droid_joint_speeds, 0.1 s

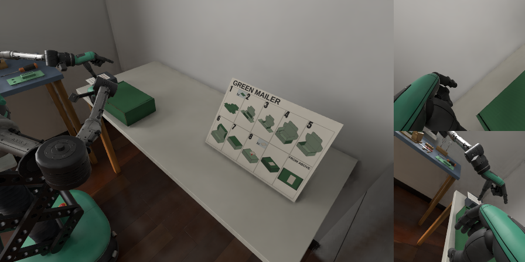R joints 75 69 -71 122 114 -49 -42, 404 -92 945, 1 26 -96, 15 95 26, 36, tips 15 21 124, 21 72 126, 4 73 125, -12 73 122, -28 75 109. L joints 66 66 -68 126 10 -46 71, 568 148 976, 57 -15 -81, -78 21 -59, 72, tips 15 12 123, 15 -106 124, 6 -44 74, -10 -40 68, -21 -39 60. Torso joints 228. Base. Camera 149 -911 1477, 54 52 -66, 69 -72 1

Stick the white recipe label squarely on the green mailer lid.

[0.01, 0.00, 0.00, 0.03, -0.03, 0.01, 0.04, 0.63, 0.000, 0.000, 0.000, 0.000, 0.000, 0.000, 0.000, 0.000, 0.000, 0.000, 0.000, 0.000, 0.000, 0.000, 0.000, -0.01, 0.04, 0.01, 0.03, -0.01, 0.01, 0.02, 0.26, 0.000, 0.000, 0.000, 0.000, 0.000, 0.000, 0.000, 0.000, 0.000, 0.000, 0.000, 0.000, 0.000, 0.000, 0.000, 0.000, -0.011, 0.000, 0.12]
